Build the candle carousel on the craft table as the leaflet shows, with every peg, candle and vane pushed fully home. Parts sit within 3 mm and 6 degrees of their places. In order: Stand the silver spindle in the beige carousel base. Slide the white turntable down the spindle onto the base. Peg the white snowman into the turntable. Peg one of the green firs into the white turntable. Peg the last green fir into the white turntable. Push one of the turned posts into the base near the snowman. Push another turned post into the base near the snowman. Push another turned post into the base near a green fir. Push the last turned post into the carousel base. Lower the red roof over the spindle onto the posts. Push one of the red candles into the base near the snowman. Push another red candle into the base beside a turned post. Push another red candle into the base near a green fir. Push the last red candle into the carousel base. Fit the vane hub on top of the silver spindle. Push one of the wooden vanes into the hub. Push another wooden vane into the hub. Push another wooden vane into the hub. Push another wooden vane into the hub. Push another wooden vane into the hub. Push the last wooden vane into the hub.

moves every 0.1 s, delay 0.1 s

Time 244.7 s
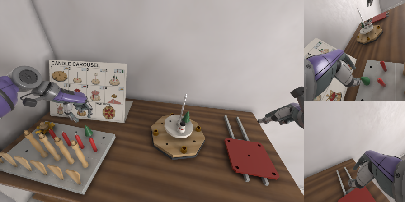C536 R605583341470581550585500552022t515521625i515573626m506543574r490540566e622527234 L431594355501600500415501448019t515477624i515430625m507457574r490460566e387547274 E509536

L500507500
hold
hold
hold
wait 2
L500509500
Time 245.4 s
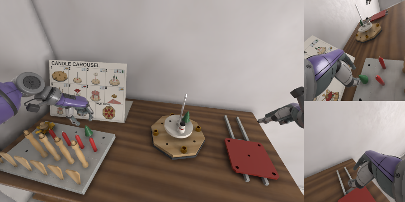C536 R605583341470581550585500552022t515521625i515573626m506543574r490540566e622527234 L431598355500600500414500448019t515477624i515430625m507457574r490460566e387548275 E509536

L500517500
L500519500499500501500
L500516500
L500514500500500500500
L500511500t500497500i499502500e500500500
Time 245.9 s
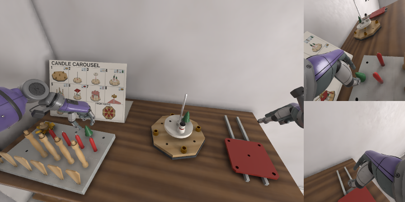C536 R605583341470581550585500552022t515521625i515573626m506543574r490540566e622527234 L431605355499600499414499448019t515477624i515430625m507457574r490460566e388551275 E509536

L500507500t500495500i499504500
L500503500i500504500
Lt500496500i500505500
Lt500496500i500505500
Lt500496500i500505500
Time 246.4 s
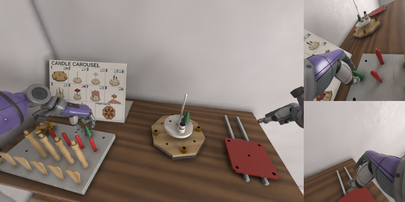C536 R605583341470581550585500552022t515521625i515573626m506543574r490540566e622527234 L431608355500600500414500448012t515472624i515434625m507457574r490460566e388551275 E509536

Lt500496500i501505500
Lt500496500i501505500
Lt500498500i500503500
Lt500496499i500504499m500500499
Lt501492497i501508497m500500497r500500497
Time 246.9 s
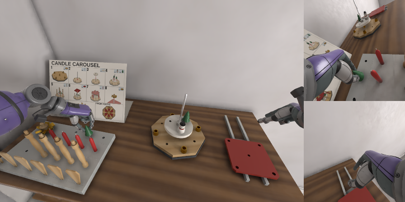C536 R605583341470581550585500552022t515521625i515573626m506543574r490540566e622527234 L431608355500600500414500448005t515468625i516439626m507457574r490460566e388551275 E509536

L500499500
L500493500t501490497i502509497m500500497r500500497
L500485500m500500497r500500497
L504478500m500500497
L510474501t501491498m500500497r500500497
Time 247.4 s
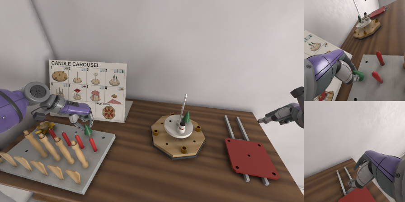C536 R605583341470581550585500552022t515521625i515573626m506543574r490540566e622527234 L431605355500600500414500448003t515467624i516440625m507456570r490460562e388550275 E509536

L524472503
L539472503500500501500m500500497r500499497
L550475504
L554478504m500500497r500499498
L557481505501500501500e522499526
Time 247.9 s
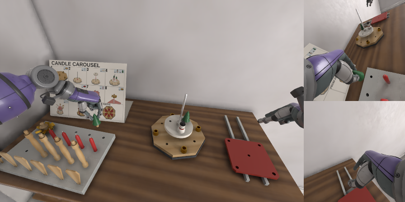C536 R605583341470581550585500552022t515521625i515573626m506543574r490540566e622527234 L446591356499600500414499448003t515466624i516440625m507456566r490459558e391548280 E509536

L557484505e525498527
L559486504m500499498r500498499e530499528
L559488504e534499528
L559490505501500501500
L558493505
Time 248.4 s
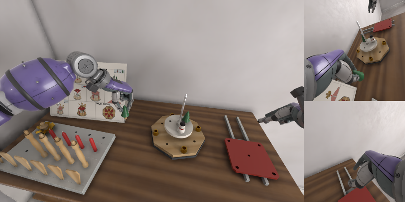C536 R605583341470581550585499552022t515521625i515573626m506543574r490540566e622527234 L477583358498600500415498448004t515466624i516440625m507455563r490457556e407547295 E509536

L559494505501500501500
L561496505
L557501505
L554506504501500501500e545497514
L544511503
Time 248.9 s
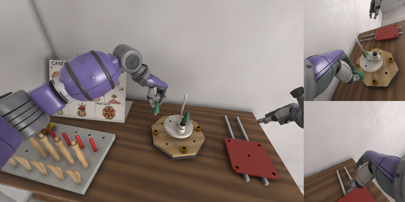C536 R605583341470581550585500552022t515521625i515573626m506543574r490540566e622527234 L512581360496600501415497448004t515466624i516440625m507455563r490457556e435547308 E509536

L532515503
L516517502
L504514501
L500510501
L499508500
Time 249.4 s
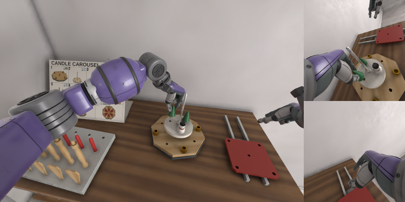C536 R605583341470581550585500552022t515521625i515573626m506543574r490540566e622527234 L523587361495600502415496448004t515466624i516440625m507455563r490457556e443549308 E509536

hold
hold
hold
hold
hold
Lt502491498i500508498
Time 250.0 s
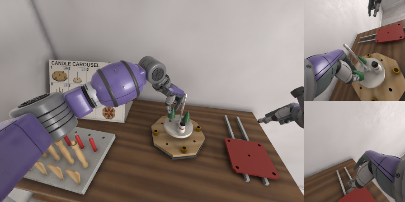C536 R605583341470581550585500552022t515521625i515573626m506543574r490540566e622527234 L523589361495600502415497448004t515466624i516440625m507455563r490457556e443550308 E509536

L501501501
L501503501
L500505500
L500505500
L500504500
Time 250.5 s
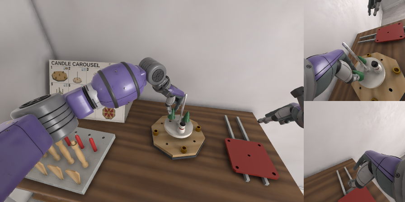C536 R605583340470581550585500552022t515521625i515573626m506543574r490540566e622527234 L523591361495600502415497448004t516466624i515439626m507455562r490457556e443550308 E509536

L500503500
L500503500
L499504500
L499505500501500499500
L498505500501501498500i501510497
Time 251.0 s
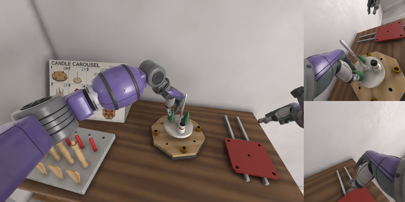C536 R605583341470581550585500552022t515521625i515573626m506543574r490540566e622527234 L523593361495600502415497448004t516466624i515439626m507455562r490457556e443551308 E509536

L498505499501501498500
L499504499
L500502500
L500501500
hold
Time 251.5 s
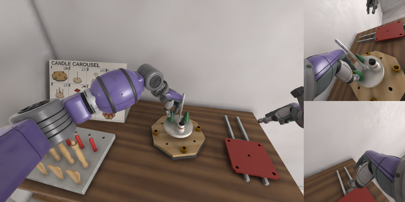C536 R605583341470581550585500552022t515521625i515573626m506543574r490540566e622527234 L523595361497600503414499449004t516466625i515440626m507455562r490457556e441553307 E509536

Lt500492497
hold
L500500500500499499500t500496499i501505499
Lt501500500i500499500
L500500500500499500500t501501500
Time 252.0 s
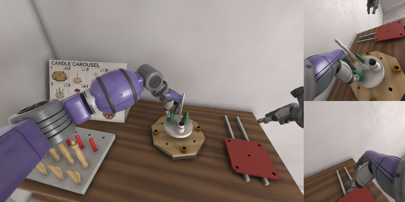C536 R605583341470581550585500552022t515521625i515573626m506543574r490540566e622527234 L523595361498600503415500448005t516467624i515439626m507455562r490457556e441553307 E509536

Lt501501500i500498500
Lt500502500i500498500
Lt500503500i500497500
Lt499508500i499493500m500501504r500502504
Lt499508500i499493500r500501505
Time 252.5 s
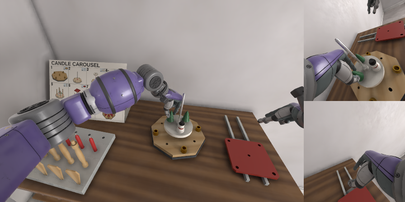C536 R605583341470581550585500552022t515521625i515573626m506543574r490540566e622527234 L523595361498600503415500448010t516470624i515436626m507455563r490457556e441553307 E509536

Lm499501507r500501505
Lr500501505
Lm500500503r500501505
L500496500m500500502r500501504
L500488500m500500502
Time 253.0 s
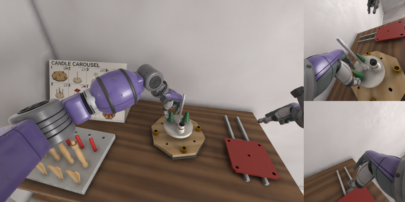C536 R605583341470581550585500552022t515521625i515573626m506543574r490540566e622527234 L523595361498600503415500448019t515477624i515429626m506457570r490459565e441553307 E509536

L500479500502499500500m500500502
L500471499504498499500m500500502
L497463496510497496500m500500502e482487500
L492454492520495493500m500500502
L486450487528495490500m500499502
